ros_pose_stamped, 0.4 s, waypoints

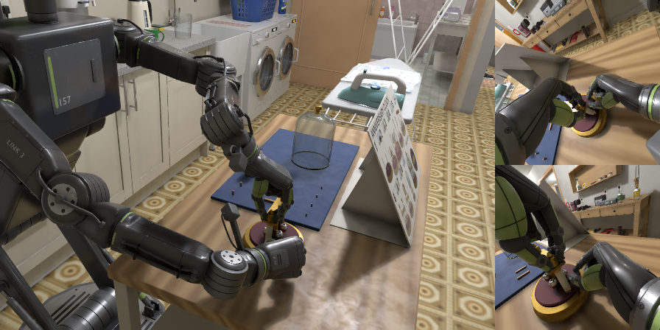R 636 -11 44, -25 81 -54, 89 41 21, 0, tips 18 37 124, 16 57 126, 6 44 75, -10 40 66, -21 39 59. L 600 -18 113, 0 0 -100, -84 -53 0, 7, tips 15 -36 124, 24 -58 125, 6 -58 125, -10 -40 63, -21 -39 57. Base. Camera 814 -677 596, -34 81 -47, 91 41 6
right_pose: {position: {x: 0.6363, y: -0.0108, z: 0.0436}, orientation: {x: -0.427, y: -0.766, z: -0.333, w: 0.347}}
right_gripper: {position: 0.0000}
right_thumb: {thumb_x: 0.0181, thumb_y: 0.0375, thumb_z: 0.1241}
right_index: {index_x: 0.0161, index_y: 0.0565, index_z: 0.1256}
right_middle: {middle_x: 0.0061, middle_y: 0.0437, middle_z: 0.0748}
right_ring: {ring_x: -0.0098, ring_y: 0.0401, ring_z: 0.0665}
right_little: {little_x: -0.0213, little_y: 0.0393, little_z: 0.0593}
left_pose: {position: {x: 0.6005, y: -0.0177, z: 0.1132}, orientation: {x: -0.876, y: 0.482, z: 0.001, w: 0.000}}
left_gripper: {position: 0.0073}
left_thumb: {thumb_x: 0.0150, thumb_y: -0.0356, thumb_z: 0.1242}
left_index: {index_x: 0.0237, index_y: -0.0578, index_z: 0.1248}
left_middle: {middle_x: 0.0063, middle_y: -0.0581, middle_z: 0.1249}
left_ring: {ring_x: -0.0099, ring_y: -0.0404, ring_z: 0.0629}
left_little: {little_x: -0.0209, little_y: -0.0391, little_z: 0.0570}
base: {forward: 0.0000, left: 0.0000, turn_left: 0.000}

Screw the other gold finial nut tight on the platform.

right_pose: {position: {x: 0.6337, y: -0.0126, z: 0.0305}, orientation: {x: -0.431, y: -0.769, z: -0.325, w: 0.343}}
right_gripper: {position: 0.0109}
right_thumb: {thumb_x: -0.0013, thumb_y: 0.0243, thumb_z: 0.1244}
right_index: {index_x: 0.0158, index_y: 0.0567, index_z: 0.1257}
right_middle: {middle_x: 0.0061, middle_y: 0.0437, middle_z: 0.0749}
right_ring: {ring_x: -0.0098, ring_y: 0.0409, ring_z: 0.0660}
right_little: {little_x: -0.0211, little_y: 0.0393, little_z: 0.0593}
left_pose: {position: {x: 0.6026, y: -0.0171, z: 0.1125}, orientation: {x: -0.696, y: 0.718, z: 0.002, w: 0.002}}
left_gripper: {position: 0.0000}
left_thumb: {thumb_x: 0.0150, thumb_y: -0.0433, thumb_z: 0.1223}
left_index: {index_x: 0.0227, index_y: -0.0550, index_z: 0.1242}
left_middle: {middle_x: 0.0062, middle_y: -0.0542, middle_z: 0.1240}
left_ring: {ring_x: -0.0098, ring_y: -0.0403, ring_z: 0.0581}
left_little: {little_x: -0.0206, little_y: -0.0392, little_z: 0.0532}
base: {forward: -0.0001, left: 0.0000, turn_left: 0.000}
